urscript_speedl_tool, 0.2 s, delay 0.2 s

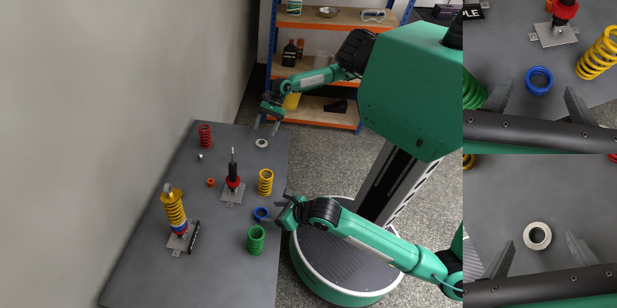R 137 755 923, -36 80 -47, -80 -1 60, 78. L 122 757 487, -59 66 46, 61 0 79, 76. Base. Camera 1584, -1 70 71, 100 2 0

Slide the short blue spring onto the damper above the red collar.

speedl(in_tool([0.000, 0.000, 0.000, 0.00, 0.00, 0.00]), a=5) # right
rq_move(75) # right
speedl(in_tool([-0.014, 0.003, 0.096, 0.00, 0.00, 0.00]), a=5) # left
rq_move(79) # left
set_base([0.000, 0.000, 0.00])
